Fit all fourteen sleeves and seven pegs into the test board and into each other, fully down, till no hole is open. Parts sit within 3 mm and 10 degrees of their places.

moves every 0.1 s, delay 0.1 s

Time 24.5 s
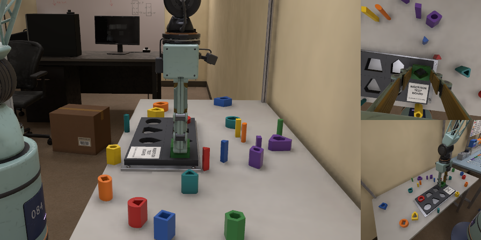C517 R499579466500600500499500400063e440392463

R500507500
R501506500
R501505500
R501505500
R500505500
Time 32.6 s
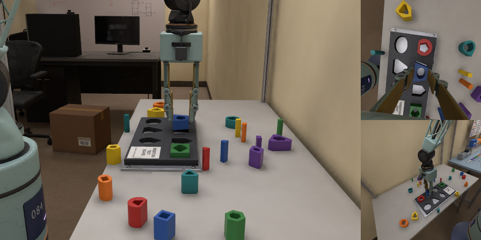C517 R500576511500600501600500498047e438393485

hold
R500500500
hold
hold
R500500500
R500502501
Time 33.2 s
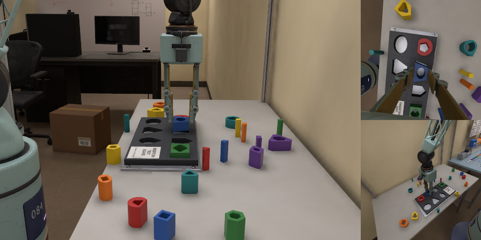C517 R500576511500600500600500498047e439394486

R500504501
R500505500
R500505500
R500505500
R500505500
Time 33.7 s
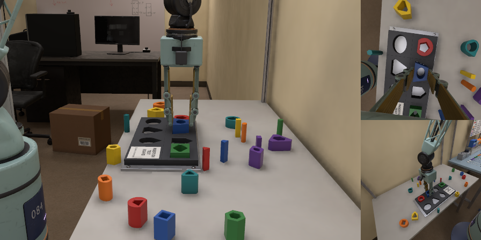C517 R500579512500600500600500498047e441395487

R500505500
R500505500
R500505500
R500505500
R500504500
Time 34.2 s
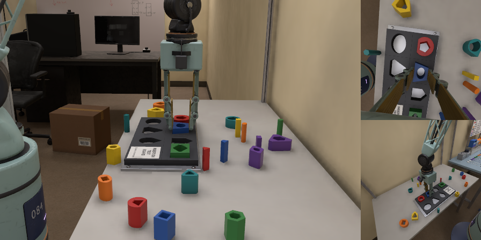C517 R500582512500600500600500498047e443396488

R500502500
hold
hold
R500502500500500500515
R500501500500500500507
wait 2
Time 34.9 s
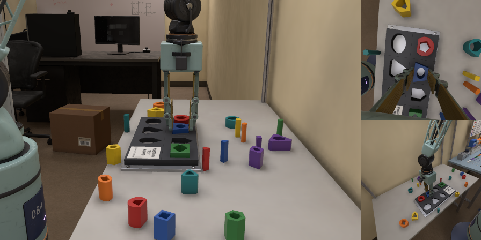C517 R500582512500600500600500498052e444396488

R500499500
R500496500
R501489500
R502480502500500500522
R506469510500502500500
